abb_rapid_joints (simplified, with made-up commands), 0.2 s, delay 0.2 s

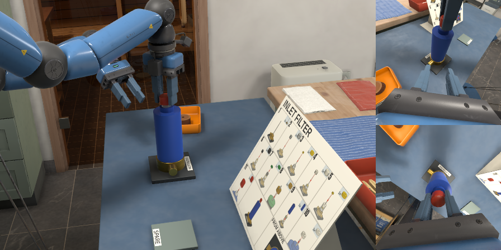R joints -38 39 67 0 -106 163, 526 139 214, 0 0 -100, 82 -57 0, 32. L joints 35 -9 110 52 -93 101, 435 249 172, 50 -61 -61, -78 -63 0, 40. Torso joints 845. Base. Camera 527 -1035 695, 4 90 -43, 100 -7 -5
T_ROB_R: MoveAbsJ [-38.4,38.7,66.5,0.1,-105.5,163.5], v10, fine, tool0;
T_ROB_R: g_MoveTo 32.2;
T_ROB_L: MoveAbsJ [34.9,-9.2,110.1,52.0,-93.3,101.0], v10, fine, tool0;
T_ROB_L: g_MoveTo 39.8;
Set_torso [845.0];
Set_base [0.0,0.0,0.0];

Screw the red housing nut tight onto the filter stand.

T_ROB_R: MoveAbsJ [-38.4,38.5,67.5,0.1,-106.1,163.5], v20, fine, tool0;
T_ROB_R: g_MoveTo 47.3;
T_ROB_L: MoveAbsJ [35.0,-9.3,110.2,52.0,-93.3,101.0], v10, fine, tool0;
Set_base [0.0,0.1,0.0];
